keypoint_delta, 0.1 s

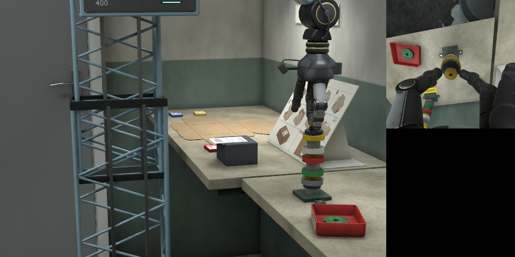R 319 293 1522, -1 100 0, -1 0 100, 39, tips 0 -32 176, 30 122 159, 0 30 178, -30 123 159. Base. Camera 511, 0 20 98, 100 1 0

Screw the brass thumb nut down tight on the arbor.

R500500500526500502476499500t500500500i500503498m500500500r500503497 B500500500
